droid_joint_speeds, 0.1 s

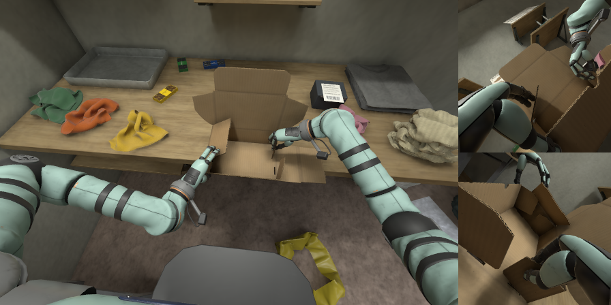R joints 37 29 -21 86 99 -84 -34, 514 -109 851, 13 18 -98, 12 97 19, 0, tips 12 34 104, 17 44 106, 1 43 105. L joints 51 55 -96 130 103 90 -99, 404 94 891, 69 -27 -67, -63 24 -74, 75, tips 13 4 105, 18 -84 104, 4 -83 105. Torso joints 257. Base. Head 6 49. Camera 121 9 1372, 56 6 -82, 10 -100 -1

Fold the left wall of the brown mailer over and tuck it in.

[0.00, 0.00, 0.00, 0.00, 0.00, 0.00, 0.00, 1.00, 0.000, 0.000, 0.000, 0.000, 0.000, 0.000, 0.000, 0.000, 0.000, -0.02, 0.06, -0.09, -0.32, -0.57, -0.34, 0.67, 0.16, 0.001, -0.049, 0.007, -0.005, 0.046, -0.001, 0.000, 0.000, 0.000, 0.000, 0.000, 0.000, 0.00, 0.00, 0.00]
